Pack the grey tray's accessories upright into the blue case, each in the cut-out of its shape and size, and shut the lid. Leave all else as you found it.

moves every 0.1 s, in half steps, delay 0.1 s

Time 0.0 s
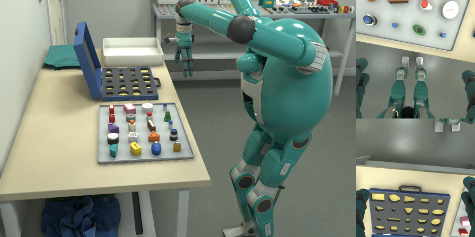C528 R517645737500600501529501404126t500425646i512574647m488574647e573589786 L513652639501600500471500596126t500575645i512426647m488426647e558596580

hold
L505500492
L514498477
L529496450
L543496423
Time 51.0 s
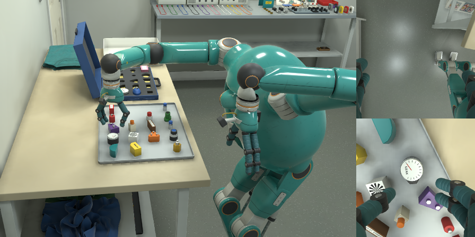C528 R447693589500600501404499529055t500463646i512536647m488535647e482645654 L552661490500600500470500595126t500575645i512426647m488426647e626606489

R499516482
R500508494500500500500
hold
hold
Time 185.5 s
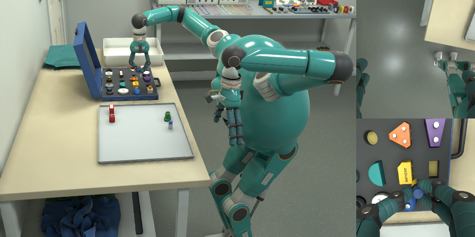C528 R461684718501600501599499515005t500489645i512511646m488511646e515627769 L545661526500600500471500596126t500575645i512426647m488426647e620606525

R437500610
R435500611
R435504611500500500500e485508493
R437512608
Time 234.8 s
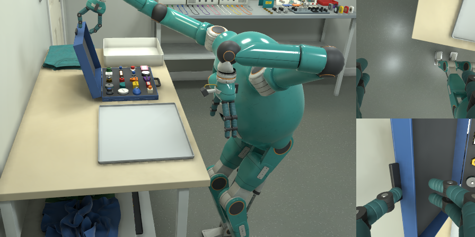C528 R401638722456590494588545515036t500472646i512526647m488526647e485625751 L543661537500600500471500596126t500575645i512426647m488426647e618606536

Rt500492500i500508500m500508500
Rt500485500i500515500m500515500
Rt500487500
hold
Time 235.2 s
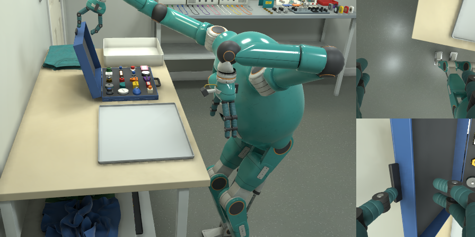C528 R401638722456589494588545515059t500461646i512537647m488537647e485625751 L543661537500600500471500596126t500575645i512426647m488426647e618606536

hold
hold
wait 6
R492502499
R480506497
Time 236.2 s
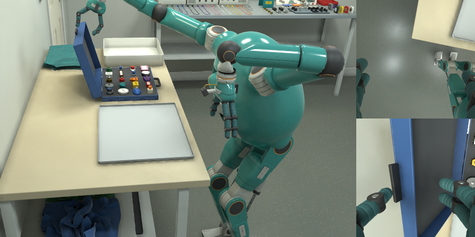C528 R400638722456589494588545515065t500458646i512541647m488541647e485625751 L543661537500600500471500596126t500575645i512426647m488426647e618606536

R468512494
R457518493
R457526493
R470534494
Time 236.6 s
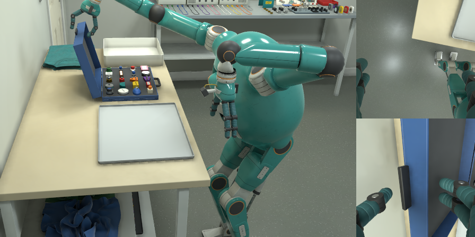C528 R393641721456590494588544515065t500458646i512541647m488541647e482625745 L543661537500600500471500596126t500575645i512426647m488426647e618606536

R492534499
R514524503
R528508506
R537494508
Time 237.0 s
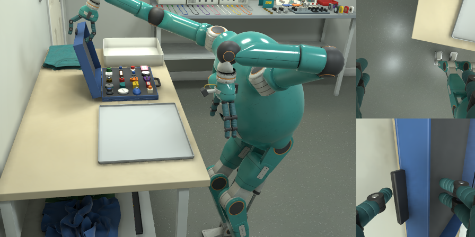C528 R393647721456589495588545515065t500458646i512541647m488541647e482628745 L543661537500600500471500596126t500575645i512426647m488426647e618606536

R545486507
R551484509
R563482510e536488554
R577482513e546486561
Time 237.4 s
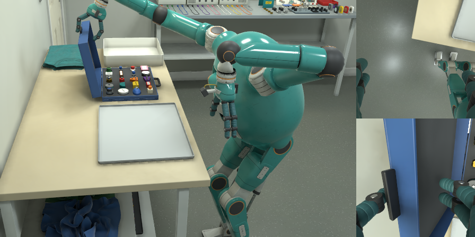C528 R404644723455589495588545515067t500456646i512541647m488541647e488628758 L543661537500600500471500596126t500575645i512426647m488426647e618606536

R591486514t500502500
R599490515t500503500
R603498517496498498500
R606504519494496496500t500503500
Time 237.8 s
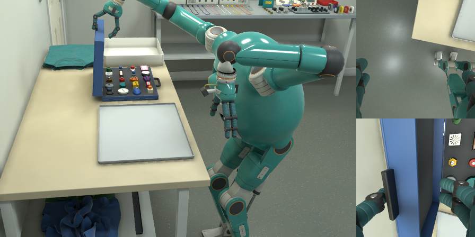C528 R425642726455589494588546515067t500456646i512541647m488541647e502625772 L543661537500600500471500596126t500575645i512426647m488426647e618606536

R606512519490494497500
R604520519486494497500t500503500
R599530517482490495500
R593540518480486495500e642452529
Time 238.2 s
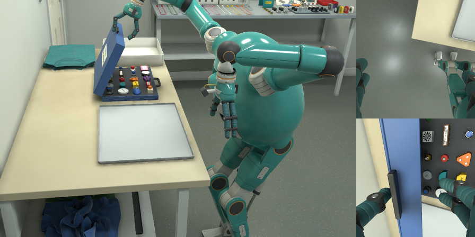C528 R445646730456589486588545515065t500458646i512541647m488541647e521619782 L543661537500600500471500596126t500575645i512426647m488426647e618606536

R585552516478482495500
R575566515476478496500t500499500
R563578514476474496500
R555584510476472496500
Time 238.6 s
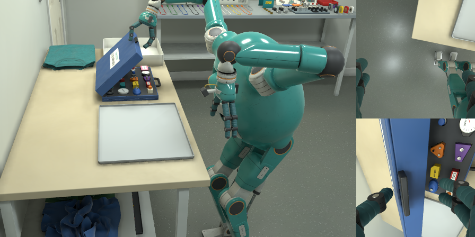C528 R465661732464586462587545521065t500459646i512541647m488541647e553611787 L543661537500600500471500596126t500575645i512426647m488426647e618606536

R547586509478472495500
R539584507480474495500
R530578506484476495500e499530512
R520568505488480495500
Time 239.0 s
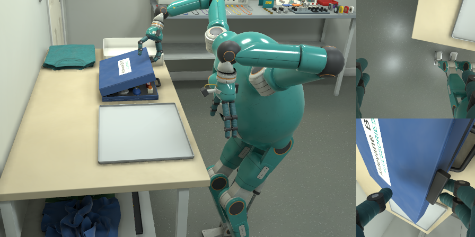C528 R474678733477579443583546530066t500458646i512542647m488542647e557616789 L543661537500600500471500596126t500575645i512426647m488426647e618606536

R514558503490484497500
R508550501492490497500i500497500
R504540502496492498500
R502530502498494498500i500497499
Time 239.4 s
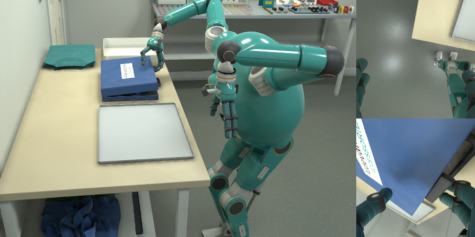C528 R476688733483576437582546534067t500458646i512543647m488542647e554619790 L543660537500600500471500596126t500575645i512426647m488426647e618606536

R502522500i500496499
R500514500498498500500
R500510500
R500508500m500499500
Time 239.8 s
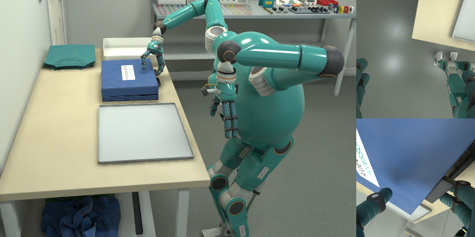C528 R477693733485575435581547535066t500458646i512542646m488542647e552620790 L543661537500600500471500596126t500575645i512426647m488426647e618606536

R500508500500498498500i500496500
R498508500
R498508500m500498499
R498508500
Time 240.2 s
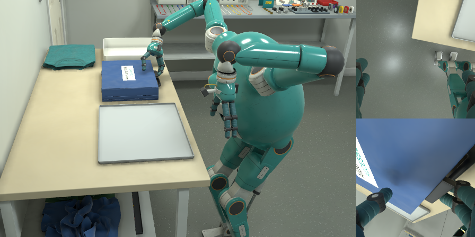C528 R477694733487575435581546536066t500458646i512541646m488542647e551620790 L543661537500600500471500596126t500575645i512426647m488426647e618606536

R500508500
Rm500498500
Ri500501501
Ri500502501
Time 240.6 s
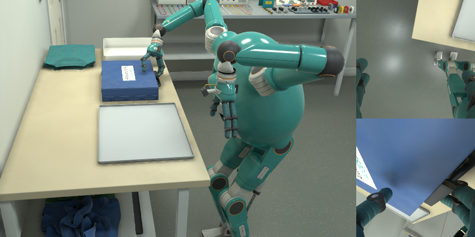C528 R477696733487575435581546536065t500458646i512540647m488541646e550620790 L543661537500600500471500596126t500575645i512426647m488426647e618606536

hold
R500498502t500492500i500509500m500507501
R504496506t500483500i500517500m500518501
R511494513t500479500i500524500m500526500
R517492519t500473499i500527499m500527499
R518482523t500481500m500517499
